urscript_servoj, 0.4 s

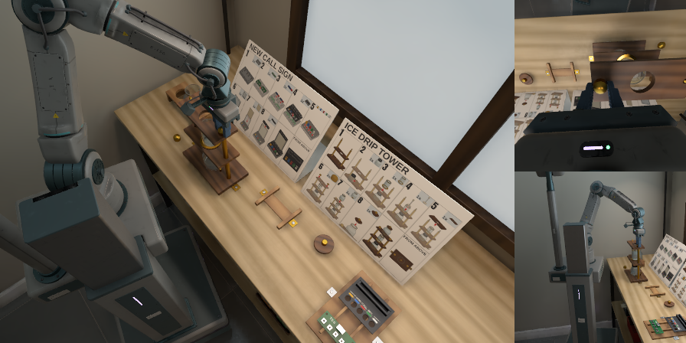R joints 26 27 -79 120 32 58 132, 58 -394 278, 1 -1 -100, 96 28 1, 26. Torso joints 569. Base. Camera -584 -202 1095, 49 -23 -84, -43 -90 -1
servoj([0.4496, 0.4658, -1.3842, 2.0970, 0.5610, 1.0163, 2.3028])
rq_move(194)
set_torso([0.569])
set_base([0.000, 0.000, 0.0000])

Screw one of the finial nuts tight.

servoj([0.4444, 0.4756, -1.3917, 2.0993, 0.5686, 1.0218, 2.3314])
rq_move(254)
set_base([0.000, 0.000, 0.0002])
